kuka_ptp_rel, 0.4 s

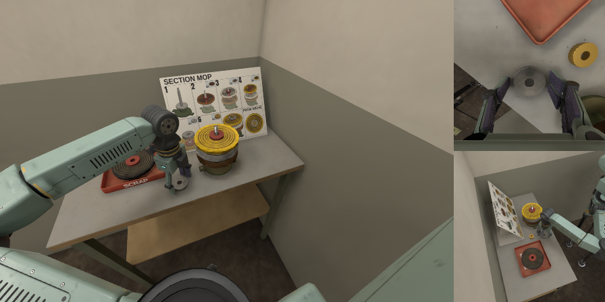R joints -56 100 81 123 77 92 -111, 622 -46 839, 0 0 -100, 68 -73 0, 72. Torso joints 580. Camera 230 -37 1315, 66 -32 -68, -44 -90 0

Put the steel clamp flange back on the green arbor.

GRIP(49.3)
